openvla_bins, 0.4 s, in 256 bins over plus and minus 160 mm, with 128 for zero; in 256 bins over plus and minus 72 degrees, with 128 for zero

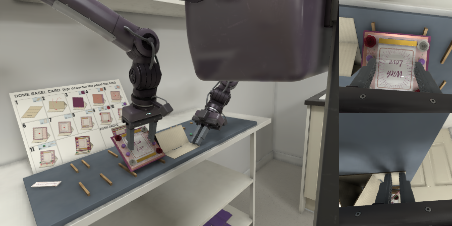R 98 103 751, -51 81 -31, 66 14 -74, 12. L -86 87 621, -11 89 45, -75 22 -63, 65. Base. Camera 1221, -8 -97 -24

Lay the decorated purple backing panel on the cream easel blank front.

128 128 128 128 128 128 28 142 117 142 153 121 149 145 128 128 128
